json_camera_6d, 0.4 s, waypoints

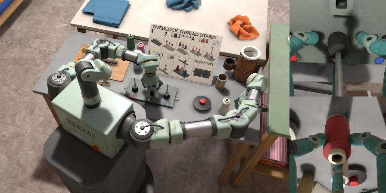R 511 78 1439, 1 59 81, -98 18 -12, 37, tips 0 -27 146, 23 14 146, -22 13 146. L 34 -36 1597, 2 59 81, 95 -25 16, 66, tips 0 41 147, 36 -20 146, -35 -21 146. Base. Camera 1321, -1 -59 -81
{"right": {"position": [0.511, 0.078, 1.439], "rotation": [0.216, 0.790, -0.573, -0.976, 0.179, -0.121], "gripper": 0.037, "thumb": [0.000, -0.027, 0.146], "index": [0.023, 0.014, 0.146], "middle": [-0.022, 0.013, 0.146]}, "left": {"position": [0.034, -0.036, 1.597], "rotation": [-0.297, -0.769, 0.566, 0.955, -0.254, 0.155], "gripper": 0.066, "thumb": [0.000, 0.041, 0.147], "index": [0.036, -0.020, 0.146], "middle": [-0.035, -0.021, 0.146]}, "base": [0.000, 0.000, 0.000]}

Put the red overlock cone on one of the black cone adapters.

{"right": {"position": [0.463, 0.007, 1.372], "rotation": [0.217, 0.790, -0.574, -0.976, 0.179, -0.122], "gripper": 0.023, "thumb": [0.000, -0.007, 0.137], "index": [-0.003, -0.002, 0.131], "middle": [0.002, -0.001, 0.132]}, "left": {"position": [0.034, -0.056, 1.570], "rotation": [-0.297, -0.769, 0.566, 0.955, -0.254, 0.155], "gripper": 0.066, "thumb": [0.000, 0.041, 0.147], "index": [0.036, -0.020, 0.146], "middle": [-0.036, -0.021, 0.146]}, "base": [0.000, 0.000, 0.000]}
